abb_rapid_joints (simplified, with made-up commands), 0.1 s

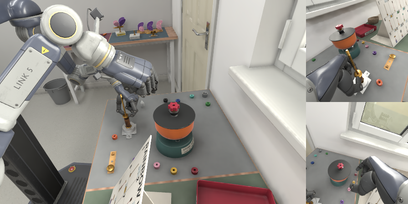R joints 31 77 -55 92 57 -86 54, 572 -83 324, 0 34 -94, 100 0 0, 29, tips 15 17 124, 15 77 126, 6 43 74, -10 40 66, -22 39 60. L joints 65 27 -81 108 43 -69 13, 444 84 83, -12 -37 -92, -94 34 -1, 12, tips 17 -28 107, 18 -64 108, 6 -45 63, -10 -43 56, -22 -42 51. Torso joints 549. Base. Camera 676 -497 585, -15 80 -58, 99 12 -8
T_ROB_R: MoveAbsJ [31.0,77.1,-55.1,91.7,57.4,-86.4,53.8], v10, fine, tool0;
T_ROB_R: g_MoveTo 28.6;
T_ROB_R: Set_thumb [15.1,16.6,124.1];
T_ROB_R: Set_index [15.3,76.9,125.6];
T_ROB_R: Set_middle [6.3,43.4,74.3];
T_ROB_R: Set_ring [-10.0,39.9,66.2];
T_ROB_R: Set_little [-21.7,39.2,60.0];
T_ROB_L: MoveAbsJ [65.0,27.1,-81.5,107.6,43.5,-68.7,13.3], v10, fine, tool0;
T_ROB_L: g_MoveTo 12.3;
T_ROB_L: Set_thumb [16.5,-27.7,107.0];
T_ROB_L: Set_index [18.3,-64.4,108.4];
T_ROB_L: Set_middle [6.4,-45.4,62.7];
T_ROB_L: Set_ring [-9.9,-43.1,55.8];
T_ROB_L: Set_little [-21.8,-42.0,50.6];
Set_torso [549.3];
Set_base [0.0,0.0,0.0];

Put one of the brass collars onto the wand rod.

T_ROB_R: g_MoveTo 28.5;
T_ROB_R: Set_thumb [15.3,16.8,124.0];
T_ROB_R: Set_index [15.6,77.1,124.8];
T_ROB_R: Set_middle [6.3,43.4,73.8];
T_ROB_R: Set_ring [-10.1,40.0,65.5];
T_ROB_R: Set_little [-21.5,39.2,60.1];
T_ROB_L: MoveAbsJ [66.2,25.9,-82.6,106.6,42.9,-67.7,11.8], v80, fine, tool0;
T_ROB_L: g_MoveTo 0.0;
T_ROB_L: Set_thumb [17.0,-33.1,104.2];
T_ROB_L: Set_index [18.6,-56.4,105.0];
T_ROB_L: Set_middle [6.4,-45.0,62.9];
T_ROB_L: Set_ring [-10.3,-42.5,56.0];
T_ROB_L: Set_little [-21.4,-42.0,50.5];
Set_base [0.1,0.0,0.0];
